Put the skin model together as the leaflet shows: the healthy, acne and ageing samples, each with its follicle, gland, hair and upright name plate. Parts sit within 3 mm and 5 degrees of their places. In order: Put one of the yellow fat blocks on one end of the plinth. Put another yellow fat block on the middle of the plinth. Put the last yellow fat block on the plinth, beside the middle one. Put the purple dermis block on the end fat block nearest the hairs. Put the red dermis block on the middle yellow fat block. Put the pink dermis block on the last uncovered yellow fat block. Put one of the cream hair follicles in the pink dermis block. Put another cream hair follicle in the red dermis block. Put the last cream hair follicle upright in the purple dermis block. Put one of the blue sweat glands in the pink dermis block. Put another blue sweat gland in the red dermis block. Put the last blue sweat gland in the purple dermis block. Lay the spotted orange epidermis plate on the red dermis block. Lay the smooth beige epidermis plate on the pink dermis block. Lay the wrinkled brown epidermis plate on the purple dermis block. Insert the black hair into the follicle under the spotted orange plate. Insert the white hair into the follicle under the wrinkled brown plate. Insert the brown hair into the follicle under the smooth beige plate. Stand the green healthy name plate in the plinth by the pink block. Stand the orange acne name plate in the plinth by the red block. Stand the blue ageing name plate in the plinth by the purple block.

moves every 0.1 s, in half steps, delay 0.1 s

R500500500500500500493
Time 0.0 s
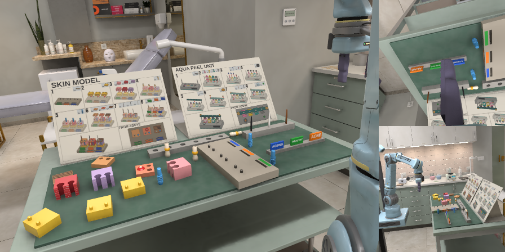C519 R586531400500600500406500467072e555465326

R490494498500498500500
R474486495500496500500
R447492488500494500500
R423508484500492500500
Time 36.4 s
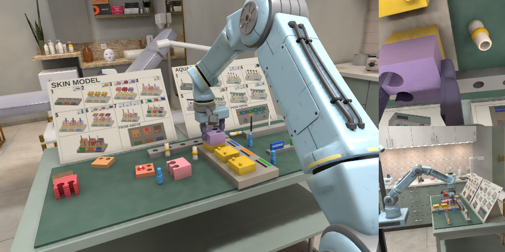C519 R508582448500600501408500461053e536497379

hold
hold
R498500500
R496498498
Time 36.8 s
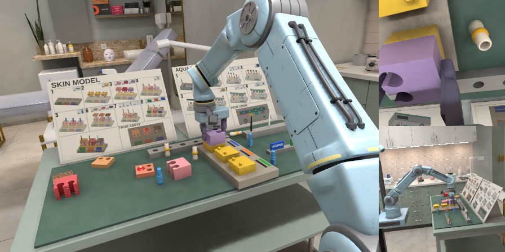C519 R508582448500600501408500461060e536497380

R496486498
R498464500
R498438500500502500500
R496414498500506500500
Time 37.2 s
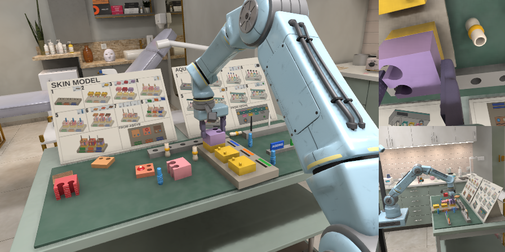C519 R507577448500600501408500461060e536494377

R469424489498518498500
R427464475496536498500
R392500465496548500500
R386516461496552500500
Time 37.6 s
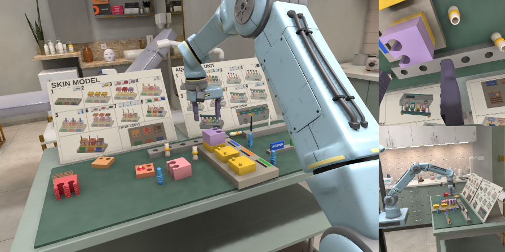C519 R497565445501600499402500479060e528492373

R386522461496554500505
R384524461496552500500
R386522461496552500500
R388522461496552502500
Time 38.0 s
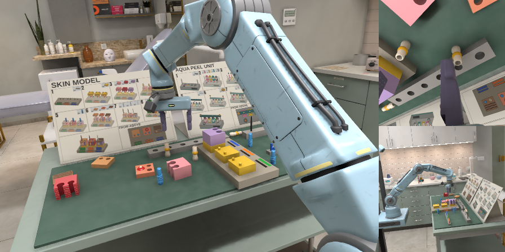C519 R472569437499600496402500519065e512497371

R386524461496554502500
R388522463496552502500e438536493
R386522463496552502500
R386522463498552504500
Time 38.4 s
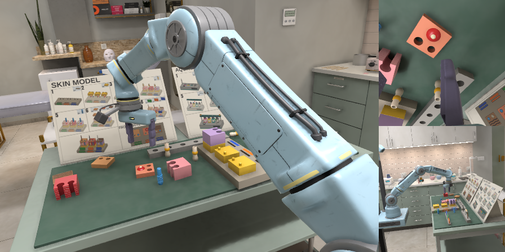C519 R447574428496600494417500556065e497505370

R386522461498552504500
R388522463498552504500
R392524467498550504500
R402524469498546504500
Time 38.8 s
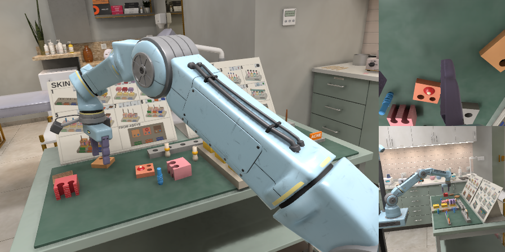C519 R422579420492600495445500583065e482517366

R423526476498534504500
R447530484500520504500
R474522493500508502500
R490510496
